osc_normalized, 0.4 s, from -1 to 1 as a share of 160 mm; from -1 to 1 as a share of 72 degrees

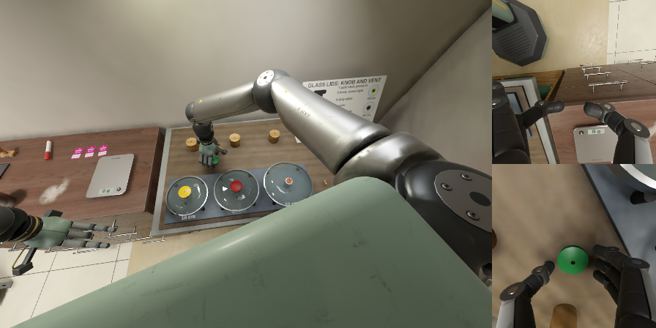R 592 -42 33, 1 0 -100, -70 71 0, 60, tips 0 -40 145, 23 37 146, 0 38 147, -23 38 146. L 383 442 156, 0 0 -100, 42 91 0, 27, tips 0 23 129, 23 -102 130, 0 -21 130, -23 -103 129. Base. Camera 115 -24 735, 47 -20 -86, -38 -92 0

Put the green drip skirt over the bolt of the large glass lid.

[-0.001, -0.001, -0.038, 0.000, 0.000, 0.000, 0.06, 0.000, 0.000, 0.000, 0.000, 0.000, 0.000, 0.000, 0.000, 0.000, 0.000, 0.000, 0.000, 0.000, 0.000, 0.000, 0.000, 0.000, 0.000, 0.58, 0.000, 0.000, 0.000, 0.000, 0.000, 0.000, 0.000, 0.000, 0.000, 0.000, 0.000, 0.000, 0.000, 0.000, 0.000]
